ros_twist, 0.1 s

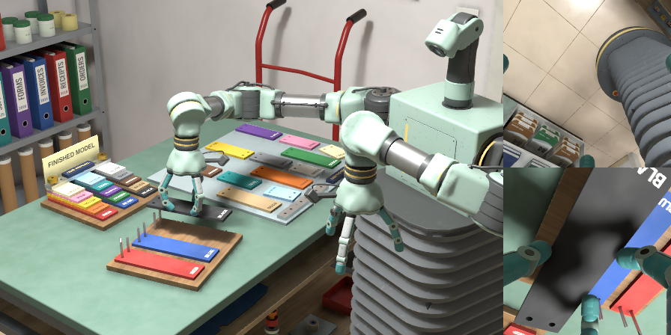R 529 -368 942, 8 5 -100, 82 56 9, 63, tips 0 -44 146, 30 21 146, -30 21 146. L 427 149 1050, 0 0 -100, 0 -100 0, 142, tips 0 82 147, 71 -41 147, -71 -41 147. Base. Camera 1285 1147 1840, -48 -77 -43, -85 53 -1

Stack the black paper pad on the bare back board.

right_twist: {linear: {x: 0.002, y: -0.002, z: -0.014}, angular: {x: 0.00, y: 0.00, z: 0.00}}
right_gripper: {position: 0.048}
right_thumb: {thumb_x: 0.000, thumb_y: 0.000, thumb_z: 0.000}
right_index: {index_x: 0.000, index_y: 0.000, index_z: 0.000}
right_middle: {middle_x: 0.000, middle_y: 0.000, middle_z: 0.000}
left_twist: {linear: {x: 0.000, y: 0.000, z: 0.000}, angular: {x: 0.00, y: 0.00, z: 0.00}}
left_gripper: {position: 0.142}
left_thumb: {thumb_x: 0.000, thumb_y: 0.000, thumb_z: 0.000}
left_index: {index_x: 0.000, index_y: 0.000, index_z: 0.000}
left_middle: {middle_x: 0.000, middle_y: 0.000, middle_z: 0.000}
cmd_vel: {linear: {x: 0.000, y: 0.000}, angular: {z: 0.00}}
